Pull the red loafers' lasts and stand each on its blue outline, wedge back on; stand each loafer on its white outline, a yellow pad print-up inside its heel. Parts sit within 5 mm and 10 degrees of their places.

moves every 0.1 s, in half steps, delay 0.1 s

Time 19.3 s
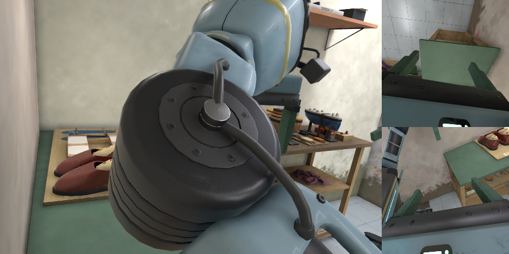C515 R615535386413541472471505596110e699578386 L532538360500600501406500466110e504519297

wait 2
B502498502
B504496505
B506494507
B507492509
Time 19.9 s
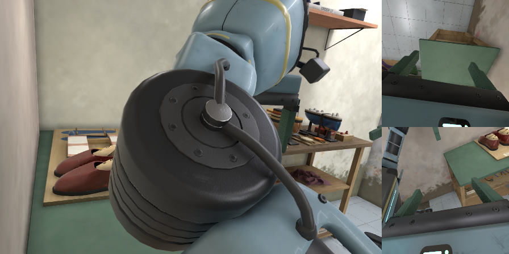C515 R614535387414541471470505595110e699578387 L532538360500600501406500466110e504519297

B509490511
B511488513
B513486515
B515485517
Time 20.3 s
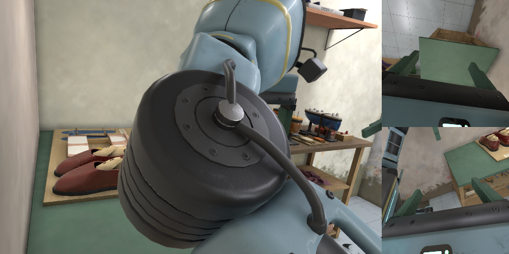C515 R613535391415541468467505594110e698578394 L531538362500600501407500462110e506519298

B517483519
B519481521
B520480523
B522478526
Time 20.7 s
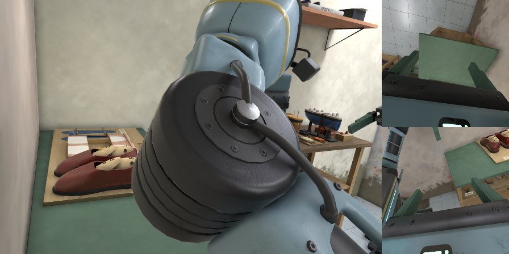C515 R609535400417541463462505592110e695578406 L530538365500600501410500457110e508519300

B523476527
B525475529
B526474530
B528472532
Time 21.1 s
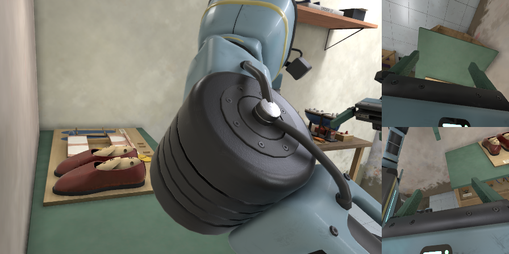C515 R604535410420541456454505589110e689578424 L528538369500600501414500450110e511519303

B529470534
B531469535
B532468536
B533468538
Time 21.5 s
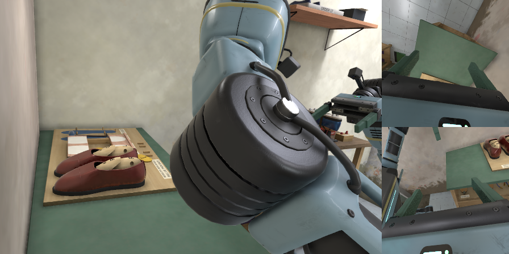C515 R597535423425541448445505583110e679578444 L525538375500600501419500441110e515519306

B534467539
B535465540
B536464541
B537463543
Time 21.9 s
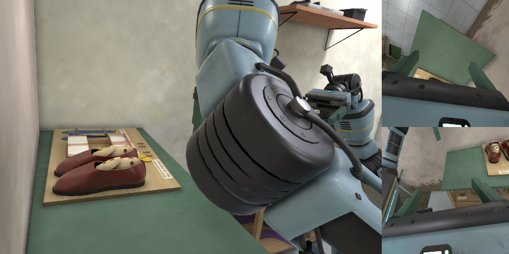C515 R586535436432541440436505576110e666578467 L521538380500600501427500432110e519519311

B538463543
B538463544
B539462544
B539461545
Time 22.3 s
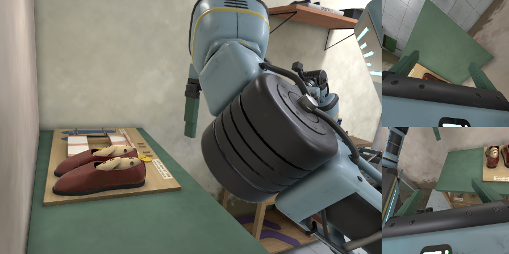C515 R573535450440541431426505567110e649578490 L515538385500600501436500423110e523519317

B540460545
B540460546
B540461546
B540461546
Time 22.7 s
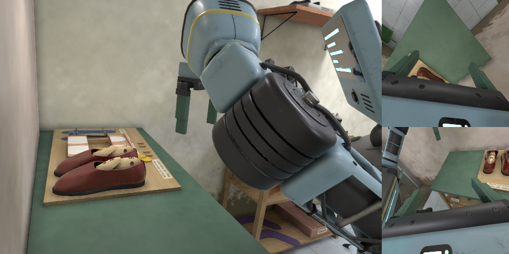C515 R558535462450541424418505557110e627578512 L509538391500600501447500415110e526519323

B541460546
B541460546
B540461546
B540461546
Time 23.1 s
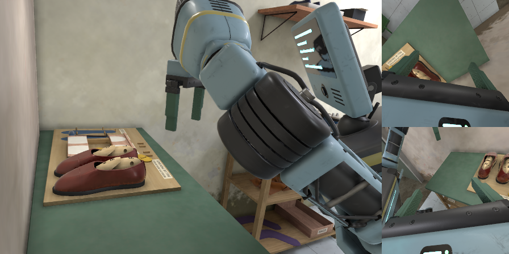C515 R540535472461541418411505545110e602578532 L502538395500600500459500409110e528519330

B540461545
B539461544
B538462544
B538463543
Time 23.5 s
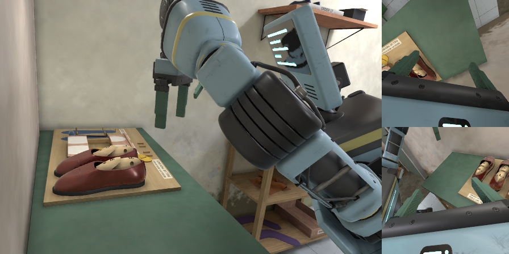C515 R522535480472541413406506533110e575578547 L495538398500600500472500404110e529519337

B537463543
B536464542
B536465541
B535466539
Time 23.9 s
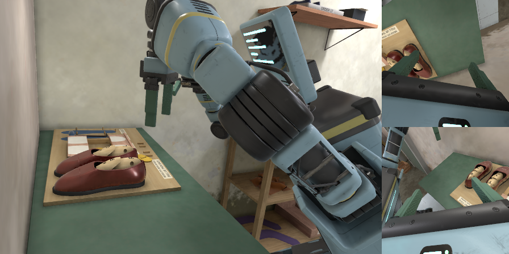C515 R505535484484541410402505520110e549578557 L488538399500600500485500401110e530519344

B533467538
B532468537
B531469535
B530470534
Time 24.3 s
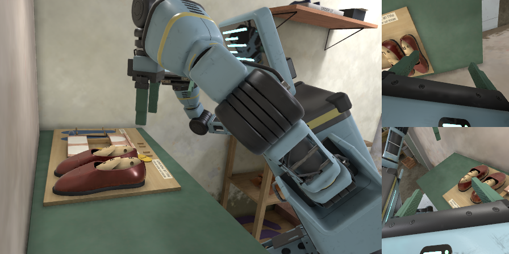C515 R488535486494541409401505509110e523578564 L482538400499600500496500400110e529519350

B528471533
B527473531
B525475529
B524476527
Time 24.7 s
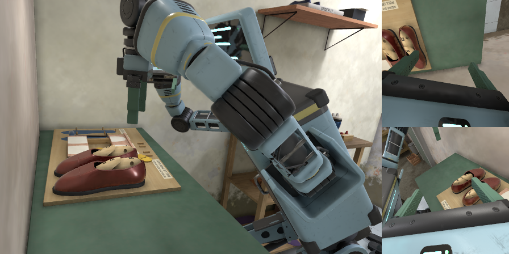C515 R474535487503541409400505499110e501578568 L476538400499600500505500400110e528519355

B522477526
B520479524
B519481522
B517482520
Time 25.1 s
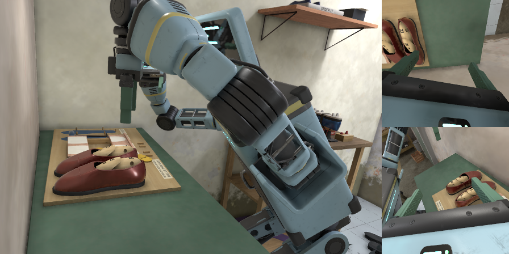C515 R463535486510541409400505492110e483578569 L472538400500600500513500401110e527519359

B515484518
B514486516
B512488514
B510490512
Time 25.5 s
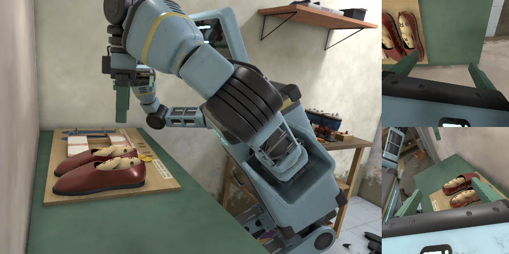C515 R456535485514541410401505487110e471578569 L469538400499600500518500402110e526519362

B508492509
B506493507
B504495505
B503497503
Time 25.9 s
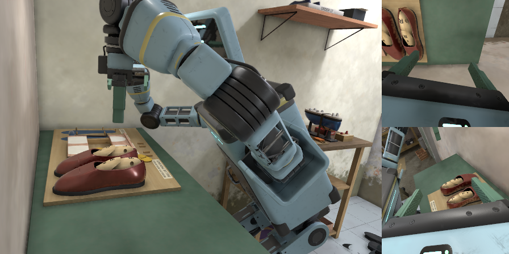C515 R452535485517541410401505484110e464578569 L467538400500600500521500402110e525519363

hold
hold
hold
hold
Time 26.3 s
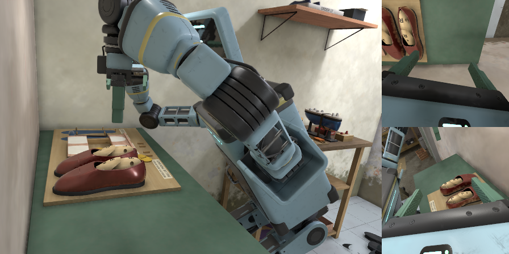C515 R452535485517541410401505484110e463578569 L467538399500600500521500402110e525519364

R500502500 L500502500
Re503500502 Le501496498
Re506496505 Le502492497
Re509494504 Le504488495
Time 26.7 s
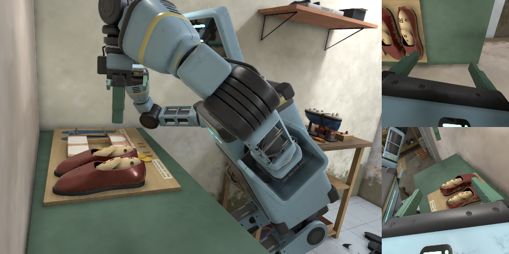C515 R452535485517541410401505484110e463578569 L467538399500600500521500402110e525519363

Re512494507 L500502500e505486494
R497502500e514492508 Le506484492
Re516492509 Le506482492
R500504500e517490508 Le506480492
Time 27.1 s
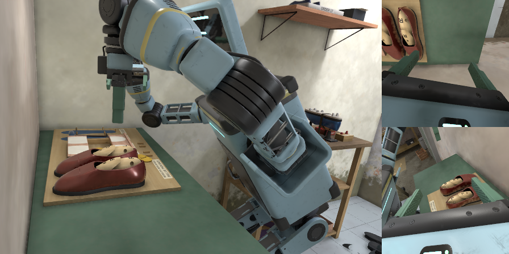C515 R451535485517541410401506484110e465577570 L467538399499600500521500402110e526516362

Re518490509 Le506478492
Re518488509 Le506476492
Re518486509 Le506476492
Re518486509 Le506476492
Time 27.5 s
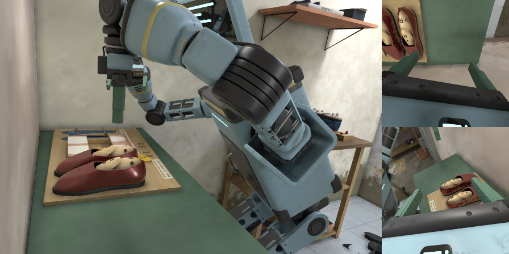C515 R452535485517541410401505484110e469574572 L467538400500600500521500402110e528511360

Re518484509 Le505476494
Re518484509 Le505476494
R500500500e518484509 Le505476494
Re517484508 L500500500e504478495
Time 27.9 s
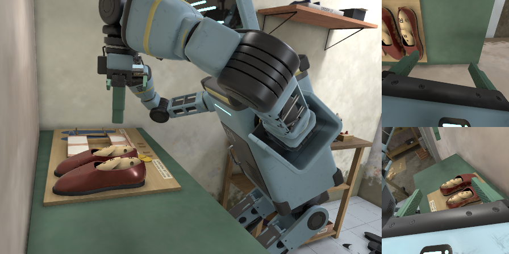C515 R452535485517541410401505484110e473571574 L467538400500600500521500402110e529506359

Re514486505 Le504480495
R500500500e512488504 Le504484498
Re508490503 L500498500e502486497
R500498500 Le504490498
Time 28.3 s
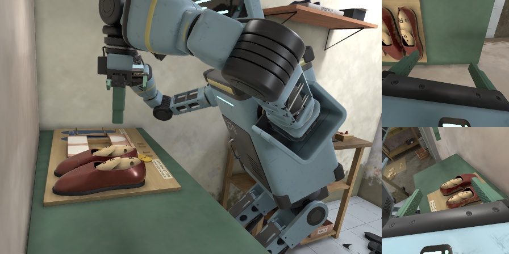C515 R452535485517541410401505484110e476568576 L467538399500600500521500402110e530502358

hold
hold
R499500502502502501460 L500500500500498500477
R494508505507510500460 L502502501500490497500
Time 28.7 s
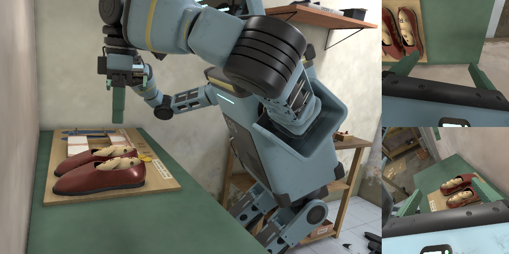C515 R452535485517541410401506484109e477568576 L467538399500600500521500402110e530500358

R487522508514520501460 L503506502501478496500
R475540513523536503463 L505512504503460492500
R464556518532550501500 L506516505506446489500
R459566524538558496500 L507520508508438486500
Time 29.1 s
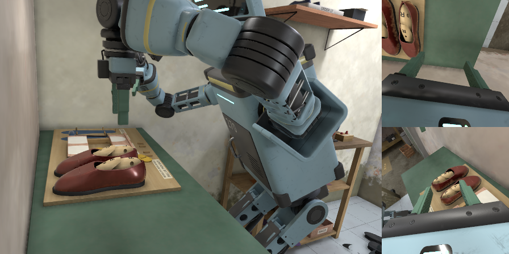C515 R447542487499553415400505505053e478566580 L467540400504600502542501409087e529501358

R458570529542562491500 L506522509510434487500e502504497
R460568530540562487500 L506522509511432488500e508502493
R463566529536562485500 L506520509512434491500
R464568531534564478500 L503522510513432492500
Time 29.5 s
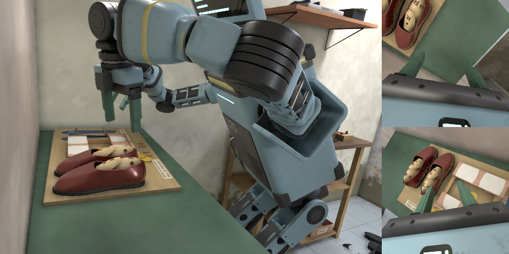C515 R439557492470575441413504549052e478561584 L469545402509599513580501440087e530502357

R469570531532564474500 L503522510515432494500
R471568531529562472500 L501520508516432495500e529510479
R474564528526560469500e478480466 L501520508515434496500
R475566526521562466500e477458477 L498520509516432499500
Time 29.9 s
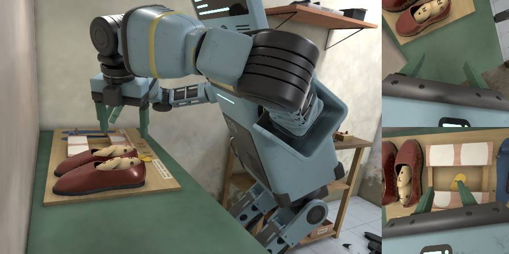C515 R432572499468591475445503583052e474559577 L469549404503596528599501486087e534505353

R477564527518564463500e478446483 L498522509516432502500
R481562525513562462500e481462478 L497522508518430503500
R483554520508556466500e487480475 L497520508516430505500
R486542515503542472500e490488480 L496520505514432505500
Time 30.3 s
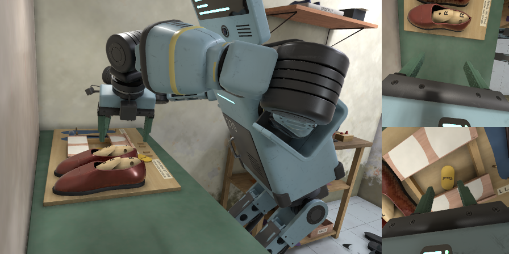C515 R427585504488599498488501599052e469550572 L468554406485592537593500536087e542508348

R490528510502528481500e494494488 L496518505513434510500e537522481
R496516505500514490500 L496520502512432511500e535530481
L496520499512430511500
L496518499510432513500
